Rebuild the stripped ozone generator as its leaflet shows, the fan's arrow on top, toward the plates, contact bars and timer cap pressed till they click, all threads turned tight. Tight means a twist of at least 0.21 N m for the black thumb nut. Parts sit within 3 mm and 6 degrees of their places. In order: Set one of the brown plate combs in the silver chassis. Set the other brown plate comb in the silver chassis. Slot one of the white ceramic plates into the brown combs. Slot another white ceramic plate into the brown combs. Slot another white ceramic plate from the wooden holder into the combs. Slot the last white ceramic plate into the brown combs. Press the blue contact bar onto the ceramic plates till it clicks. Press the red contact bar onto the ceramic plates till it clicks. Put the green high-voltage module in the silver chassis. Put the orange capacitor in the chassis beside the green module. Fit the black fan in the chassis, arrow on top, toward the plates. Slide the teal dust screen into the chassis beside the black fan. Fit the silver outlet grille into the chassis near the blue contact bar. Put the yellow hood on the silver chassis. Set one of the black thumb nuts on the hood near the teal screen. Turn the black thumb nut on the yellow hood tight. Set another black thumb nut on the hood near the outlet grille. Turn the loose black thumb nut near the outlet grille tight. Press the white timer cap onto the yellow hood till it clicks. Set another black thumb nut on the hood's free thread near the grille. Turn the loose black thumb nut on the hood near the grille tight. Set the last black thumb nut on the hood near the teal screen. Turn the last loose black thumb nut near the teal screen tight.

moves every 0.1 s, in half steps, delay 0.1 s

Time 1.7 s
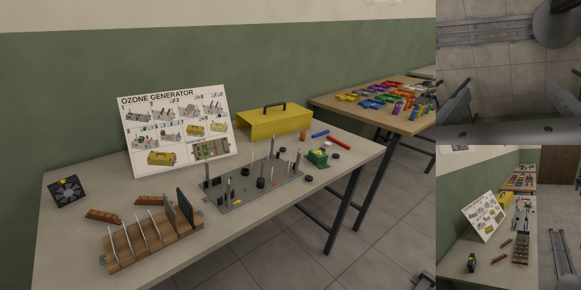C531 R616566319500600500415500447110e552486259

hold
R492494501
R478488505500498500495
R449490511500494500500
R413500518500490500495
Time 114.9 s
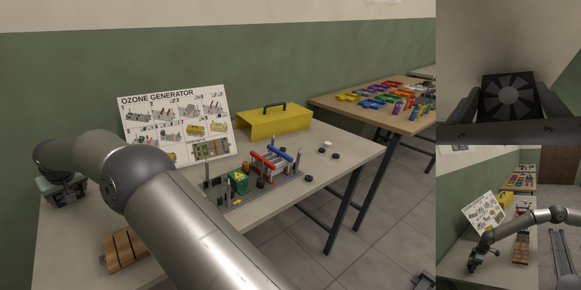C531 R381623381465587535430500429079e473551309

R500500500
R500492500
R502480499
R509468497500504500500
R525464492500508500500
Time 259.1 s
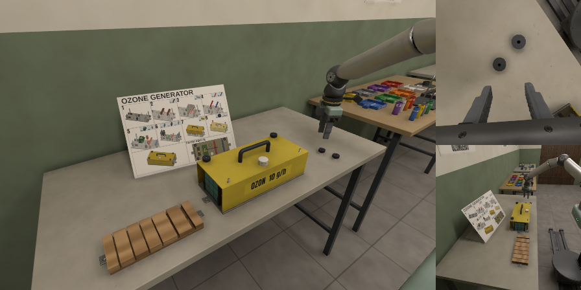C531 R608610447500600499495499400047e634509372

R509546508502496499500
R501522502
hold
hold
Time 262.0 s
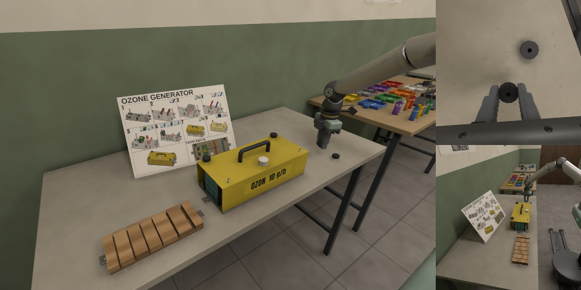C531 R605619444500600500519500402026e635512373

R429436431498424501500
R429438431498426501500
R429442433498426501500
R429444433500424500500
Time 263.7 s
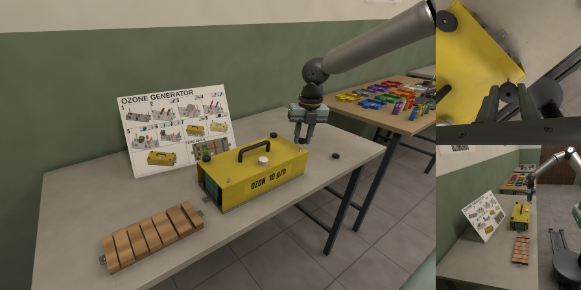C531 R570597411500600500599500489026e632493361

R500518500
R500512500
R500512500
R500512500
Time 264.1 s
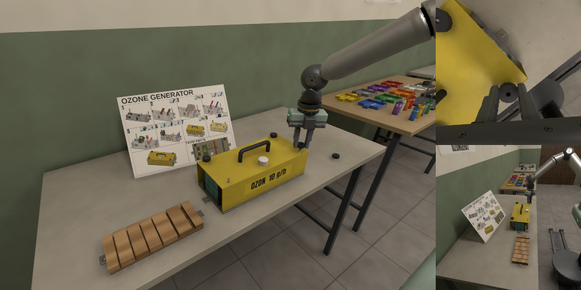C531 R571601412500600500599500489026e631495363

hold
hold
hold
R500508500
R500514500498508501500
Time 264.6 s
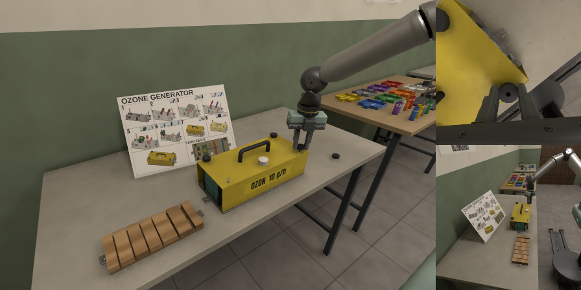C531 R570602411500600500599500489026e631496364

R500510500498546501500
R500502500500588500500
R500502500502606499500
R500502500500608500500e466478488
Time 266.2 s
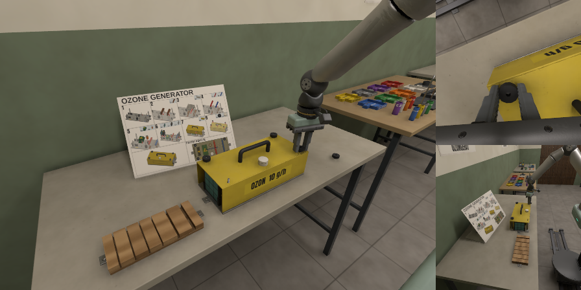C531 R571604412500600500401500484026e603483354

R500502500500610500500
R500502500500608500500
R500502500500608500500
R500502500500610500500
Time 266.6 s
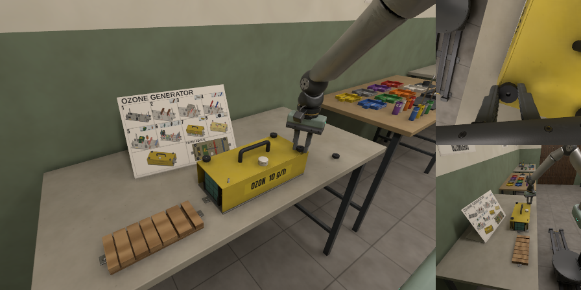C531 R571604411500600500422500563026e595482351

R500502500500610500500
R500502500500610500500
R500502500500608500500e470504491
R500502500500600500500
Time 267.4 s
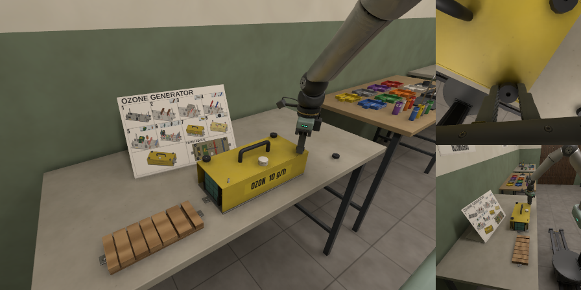C531 R571604411500600500543500590026e583483347

hold
R500500500500498500512
hold
hold
hold
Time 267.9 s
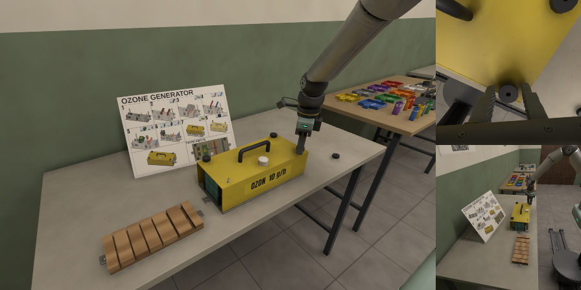C531 R571604411500600500543500590038e583483347

R498500501500492500500
R498500501500454500500
R500502500500412500500
R502500499500394500500
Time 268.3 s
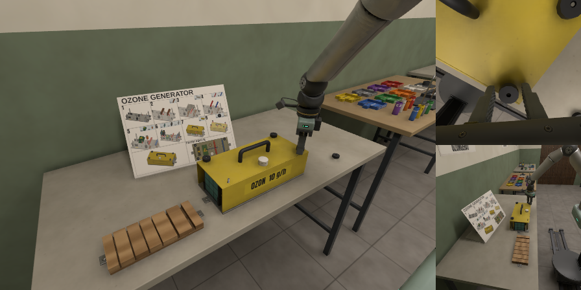C531 R570604411500600500528500596038e584483348

R502500499500390500500
R500500500500390500500e540500514
R500500500500390500500
R500500500500390500500
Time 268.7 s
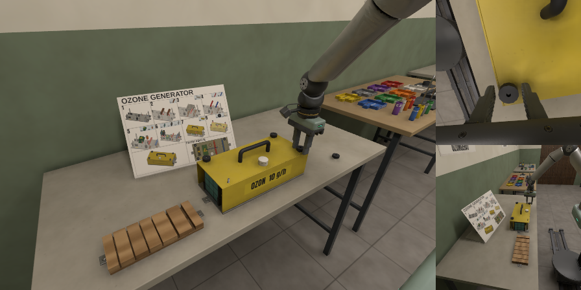C531 R571604411500600500448500585038e592482350

R500500500500390500500
R500500500500390500500
R500500500500392500500
R500500500500392500500
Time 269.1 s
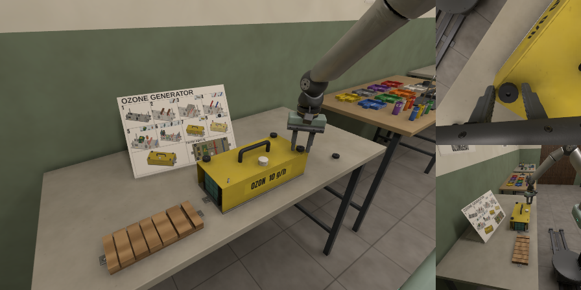C531 R571604411500600500402500517038e600483353

R500500500500390500500e541510516
R500500500500390500500
R500500500500390500500
R498500501500390500500
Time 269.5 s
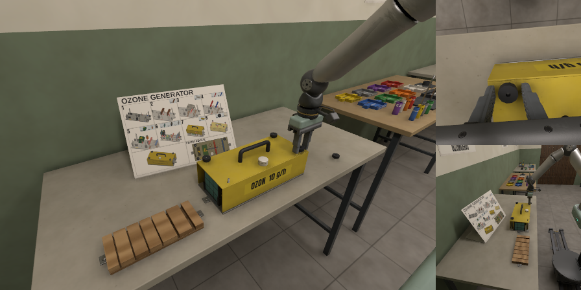C531 R571604411500600500421500438038e608484356

R500500500500390500500
R500500500500390500500
R500500500500390500500e541518516
R500500500500392500500
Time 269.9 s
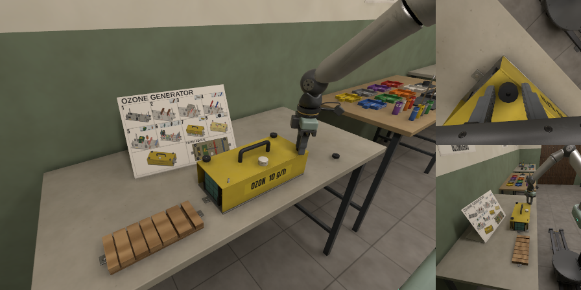C531 R570604411500600500495500400038e616487358

R500500500500392500500
R500500500500390500500
R502500499500390500500
R502500499500390500500e541528516
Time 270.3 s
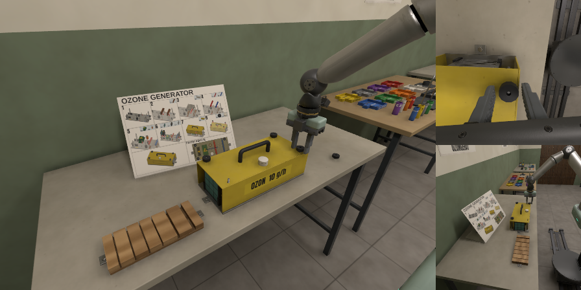C531 R570604411500600500571500429038e624492362

R500500500500390500500
R500500500500390500500
R500500500500398500500
R500500500500438500500
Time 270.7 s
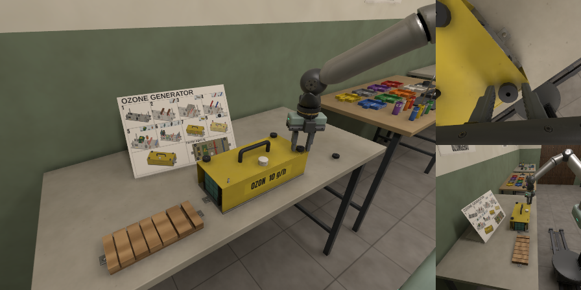C531 R571604411500600500600500506038e632498365

R500502500500478500462
hold
R500500500
hold
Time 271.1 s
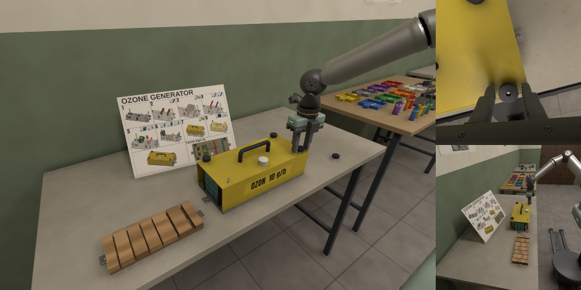C531 R571604411500600500594500534038e634500366

hold
hold
R500500500500508500500
R500500500500548500500
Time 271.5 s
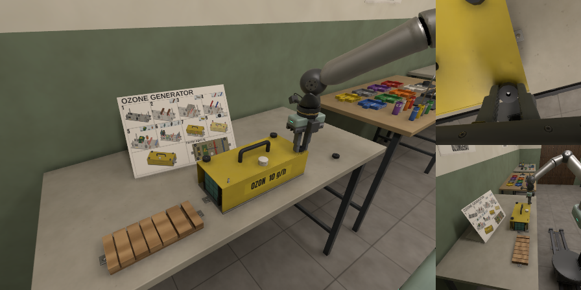C531 R571604411500600500594500534025e634500366

R500500500500590500500e478480491
R500500500500606500500
R500500500500610500500
R500500500500610500500
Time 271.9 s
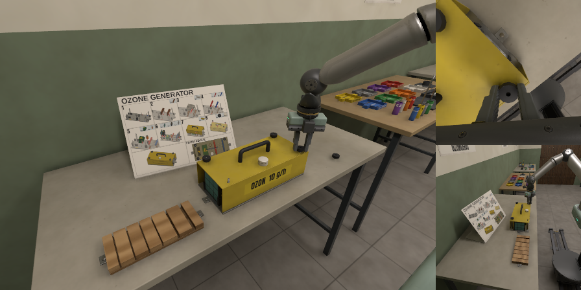C531 R571604411500600500598500478025e630496364

R500500500500610500500
R500500500500610500500
R500500500500610500500e466480488
R500500500500610500500
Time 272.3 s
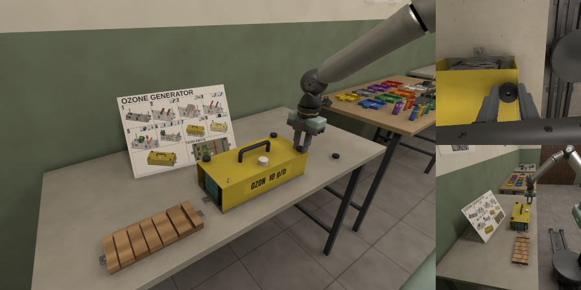C531 R571604411500600500548500412025e621490361

R500500500500610500500
R500500500500610500500
R500500500500610500500
R500500500500610500500e466490488
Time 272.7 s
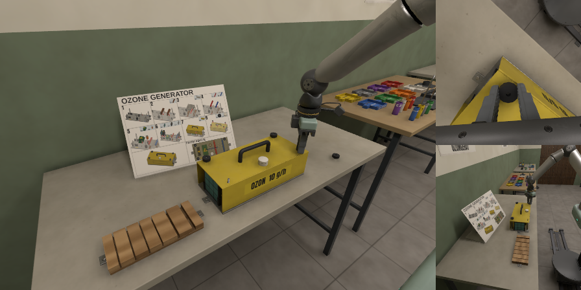C531 R571604411500600500467500406025e613486358

R500500500500610500500
R500500500500610500500
R500502500500610500500
R500502500500610500500
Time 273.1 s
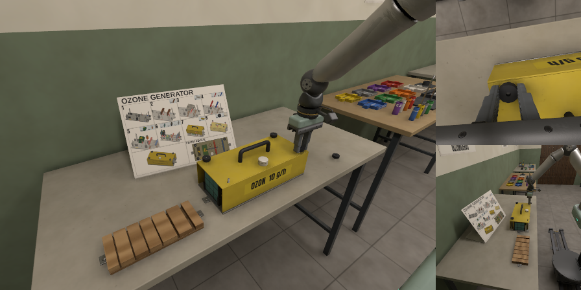C531 R571604411500600500407500463025e605484355

R500502500500608500500
R500502500500610500500e470498491
R500502500500610500500
R500502500500610500500
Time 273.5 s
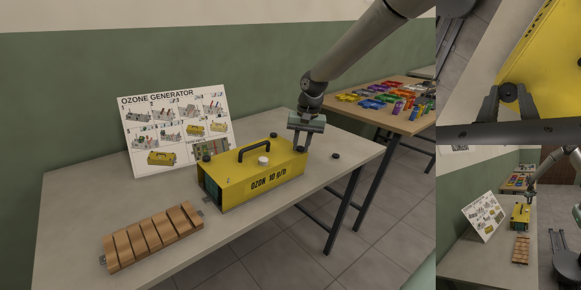C531 R571604411500600500411500545025e597482352

R500502500500610500500
R500502500500610500500
R500502500500610500500
R500502500500610500500
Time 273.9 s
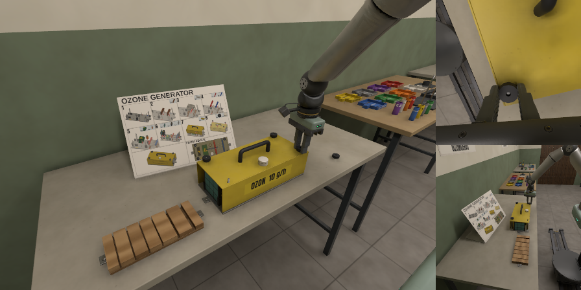C531 R571604411500600500474500597025e589482349

R500502500500602500500
R500502500500562500500e488502496
R500502500500520500500
hold
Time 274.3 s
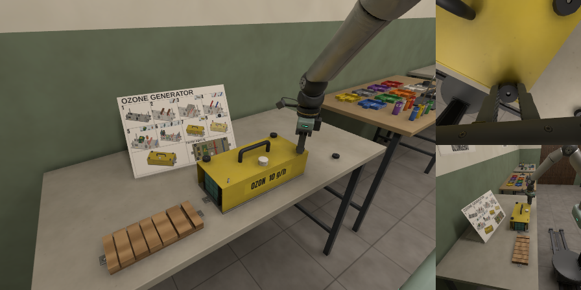C531 R571604411500600500542500591025e583483347

hold
hold
R500502500500500500513
hold
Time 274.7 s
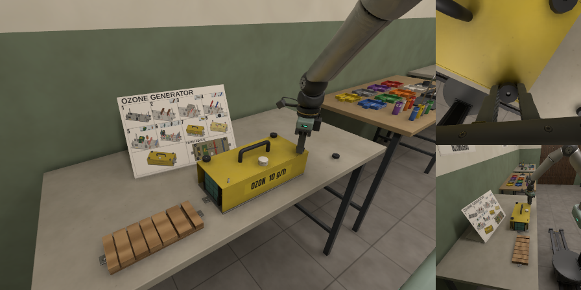C531 R571604411500600500543500590026e583483347

hold
hold
R500498500500490500500
R500498500500452500500
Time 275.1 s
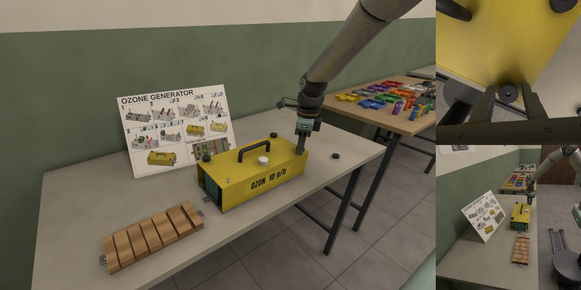C531 R571604411500600500542500591038e583483347

R500500500500412500500
R500500500500394500500
R500500500500390500500
R500500500500390500500
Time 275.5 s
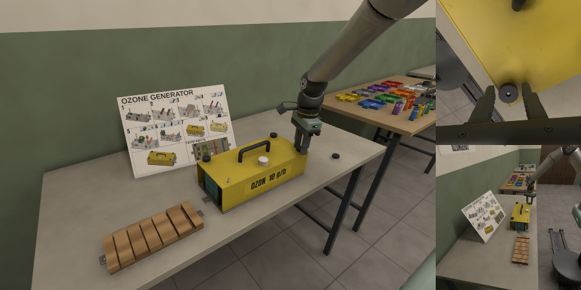C531 R570604411500600500478500597038e588482349

R500500500498390501500
R500500500498390501500
R500502500500390500500e541504516
R500502500500390500500
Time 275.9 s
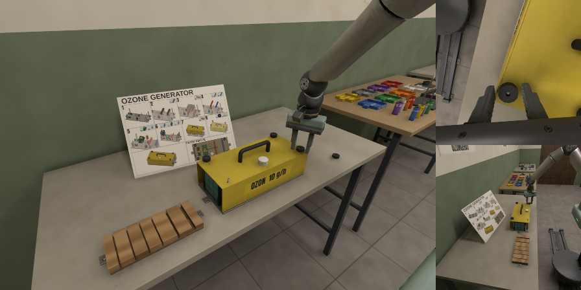C531 R571604411500600500412500548038e596482351

R500500500500390500500
R500498500500390500500
R500500500500390500500
R500500500500392500500
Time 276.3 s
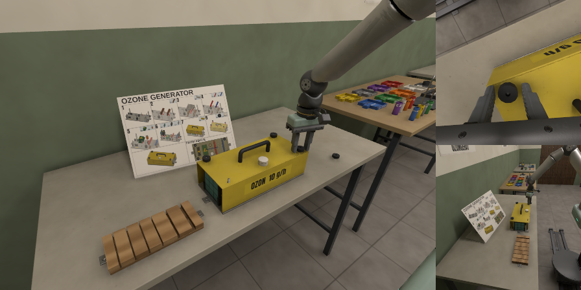C531 R571604411500600500406500465038e604483354

R500500500500392500500
R500500500500390500500
R500500500500390500500e544518517
R500500500498390501500
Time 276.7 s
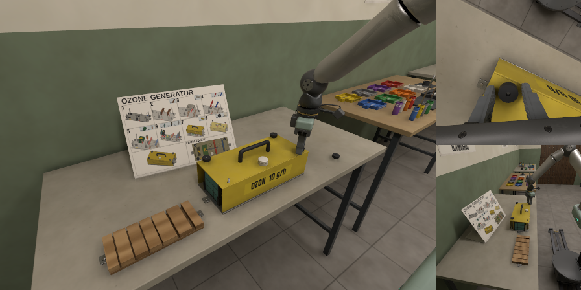C531 R570604411500600500463500407038e611485357

R503500501500390500500
R500502500500390500500
R499502498500392500500
R500500500500392500500
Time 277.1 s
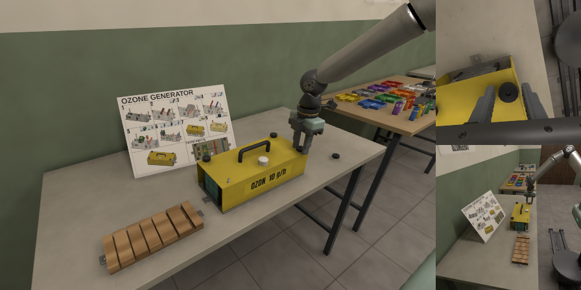C531 R571604411500600500546500411038e621490360

R500500500500390500500
R500500500500390500500e542530518
R500500500500390500500
R500500500500390500500
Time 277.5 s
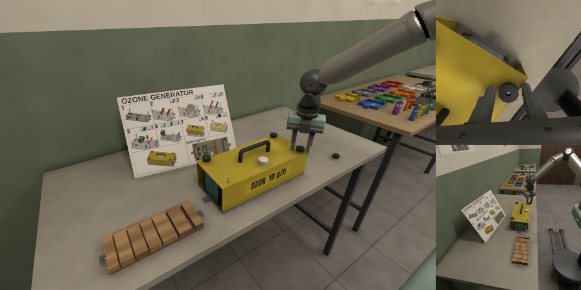C531 R571604411500600500597500475038e629495364

R500502500500398500500
R500500500500438500500
R500500500500480500462
hold
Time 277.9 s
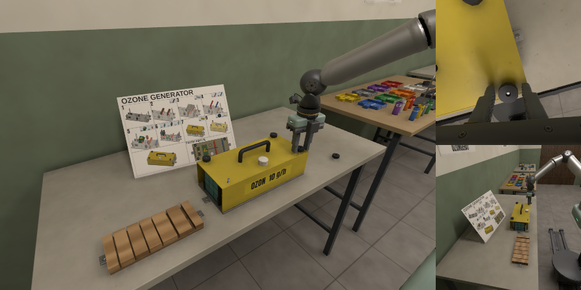C531 R571604411500600500594500533038e635500366

hold
hold
R500500500500508500500
R500500500500546500500
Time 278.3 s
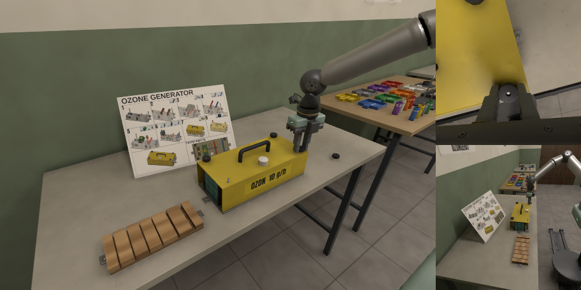C531 R571604411500600500594500533025e635500366

R500500500500588500500
R500502500500606500500e473476488
R500502500500610500500
R500502500500610500500
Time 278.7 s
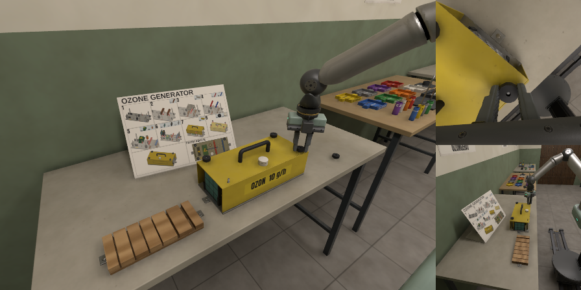C531 R571604411500600500595500468025e630496364

R500502500500610500500
R500502500500610500500
R500502500500610500500
R500502500500610500500e468482487
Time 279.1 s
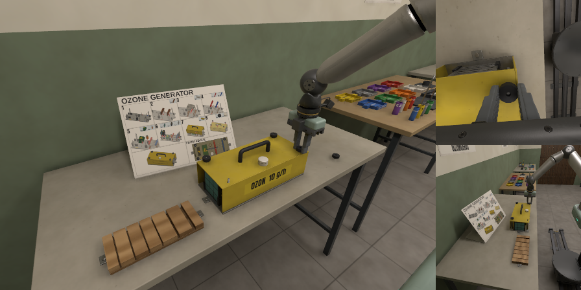C531 R571604411500600500539500408025e622490361

R500502500500610500500
R500502500500610500500
R500502500500610500500
R500502500500610500500
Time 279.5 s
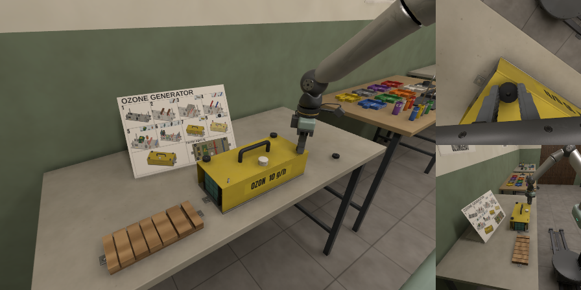C531 R571604411500600500457500410025e614487358

R500502500500610500500
R500502500499610498500e466492488
R500502500499610498500
R500502500500610500500
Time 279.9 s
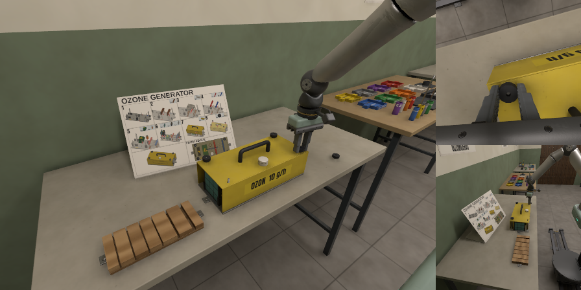C531 R571604411500600500404500473025e606484355

R500502500500610500500
R500502500499610498500
R500502500499610498500
R500502500500610500500
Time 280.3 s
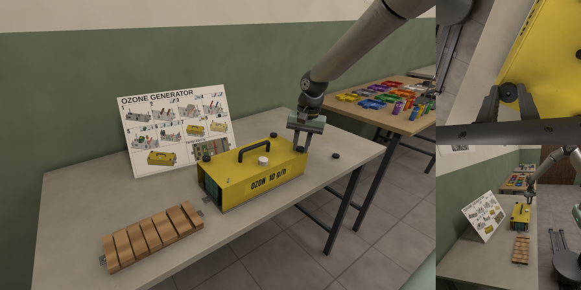C531 R571604411500600500416500554025e597483352

R500502500500610500500e470500491
R500502500500608500500
R500502500498608501500
R500502500498610501500
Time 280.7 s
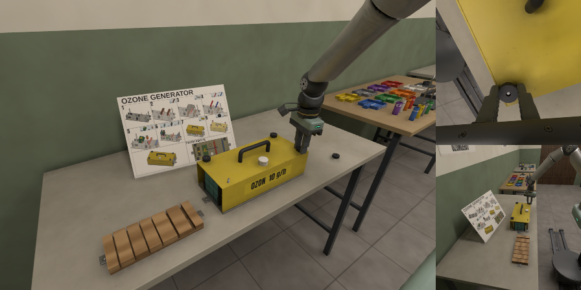C531 R571604411500600500484500599025e590482349

R500502500500602500500
R500502500500564500500
hold
hold
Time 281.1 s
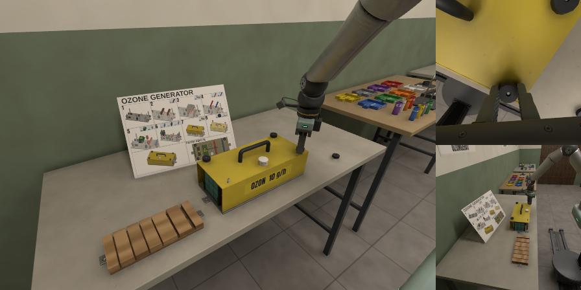C531 R571604411500600500543500590025e583483347

hold
hold
R500502500500500500513
hold
hold
